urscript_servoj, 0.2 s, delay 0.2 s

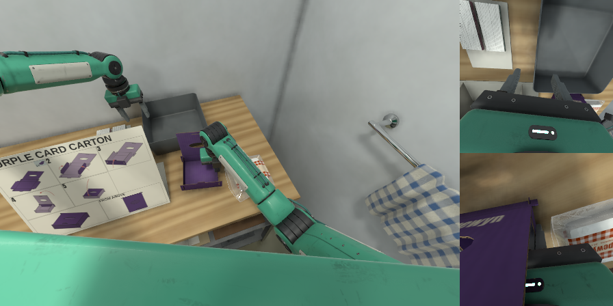R joints 30 -10 -42 77 13 -105 33, 538 91 14, 0 0 -100, 21 -98 0, 1. L joints 100 50 -123 78 107 -65 40, 663 414 162, 0 -8 -100, 31 -95 7, 67. Torso joints 735. Base. Camera 129 9 696, 58 4 -81, 8 -100 0
servoj([0.5188, -0.1772, -0.7406, 1.3502, 0.2326, -1.8366, 0.5792]) # right
rq_move(254) # right
servoj([1.7474, 0.8771, -2.1401, 1.3633, 1.8594, -1.1427, 0.7002]) # left
rq_move(100) # left
set_torso([0.735])
set_base([0.000, 0.000, 0.0000])

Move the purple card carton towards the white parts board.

servoj([0.5190, -0.1765, -0.7405, 1.3405, 0.2331, -1.8304, 0.5768]) # right
rq_move(255) # right
servoj([1.7466, 0.8802, -2.1474, 1.3483, 1.8498, -1.1418, 0.7000]) # left
set_base([0.000, 0.000, 0.0005])
